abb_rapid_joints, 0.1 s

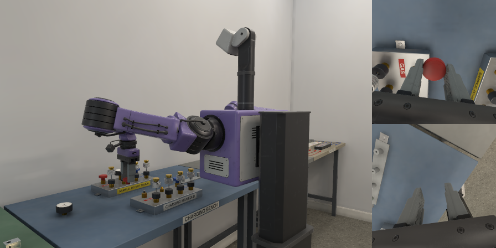R joints 135 87 58 127 57 124 44, 377 -344 181, 0 0 -100, -73 -68 0, 38. L joints 135 71 43 126 -53 -95 -13, 409 290 116, 1 1 -100, 100 0 1, 38. Torso joints 749. Base. Camera -563 855 405, 74 -67 -6, -67 -74 0
T_ROB_R: MoveAbsJ [135.3,87.5,57.9,127.4,56.8,123.5,44.4], vmax, fine, tool0;
T_ROB_R: g_MoveTo 38.2;
T_ROB_L: MoveAbsJ [134.9,71.4,43.4,125.7,-53.0,-95.5,-13.3], vmax, fine, tool0;
T_ROB_L: g_MoveTo 37.9;
Set_torso [749.5];
Set_base [0.0,0.0,0.0];

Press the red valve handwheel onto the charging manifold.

T_ROB_R: MoveAbsJ [135.3,87.4,57.9,127.4,56.8,123.5,44.5], vmax, fine, tool0;
T_ROB_L: MoveAbsJ [134.9,67.7,43.7,133.0,-53.8,-91.6,-5.3], vmax, fine, tool0;
T_ROB_L: g_MoveTo 27.9;
Set_base [0.1,0.0,0.0];
